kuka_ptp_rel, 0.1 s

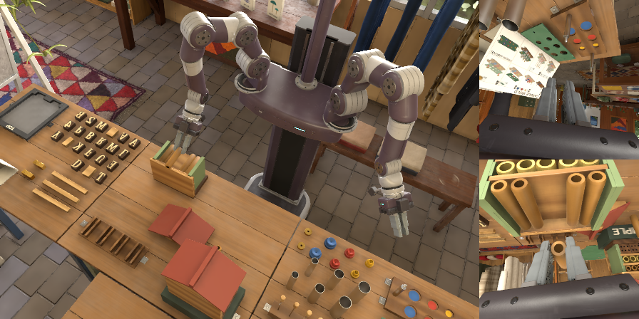R joints 34 23 40 123 -32 -45 -11, 393 -309 207, 64 2 -77, -11 99 -6, 23. L joints 49 7 50 109 0 -36 -1, 348 524 282, 50 58 -65, -76 65 1, 14. Torso joints 843. Base. Camera 1108 272 1352, -55 -25 -80, -49 87 6

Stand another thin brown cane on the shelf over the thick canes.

R: PTP_REL {A1 0.02, A2 0.25, A3 0.10, A4 0.16, A5 0.35, A6 0.16, A7 0.94}
R: GRIP(13.9)
